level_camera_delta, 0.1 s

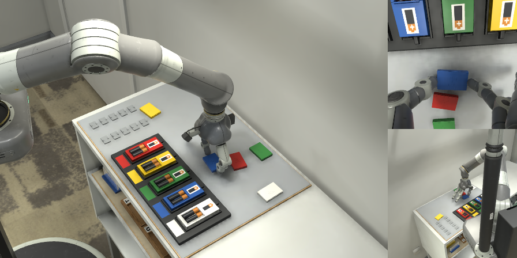R 34 1198 1125, 0 100 1, -46 -1 89, 58, tips 0 -42 176, 30 120 161, 0 40 178, -30 116 163. Base. Camera 1248, -2 69 72, 100 2 0

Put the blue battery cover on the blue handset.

R501492500500500500485t500502499i500497503m500497499r500499501
